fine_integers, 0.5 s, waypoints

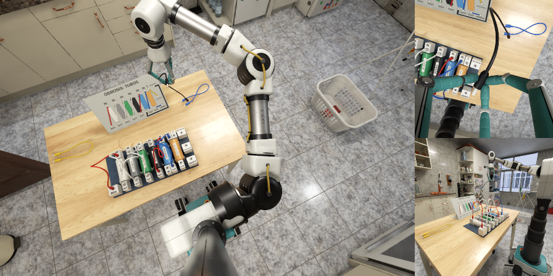R 597 -109 442, 0 0 -100, -26 -97 0, 9, tips 0 -16 199, 7 6 197, -6 6 197. Base. Camera 48 -34 1122, 32 -15 -93, -44 -90 0
59700,-10894,44235,-31141,4107,76,915,0,-1614,19886,663,554,19679,-586,566,19663,0,0,0

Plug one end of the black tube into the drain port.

59660,-11399,44265,-31120,4118,56,525,0,573,19091,712,-824,19433,-674,-804,19441,22,-119,2
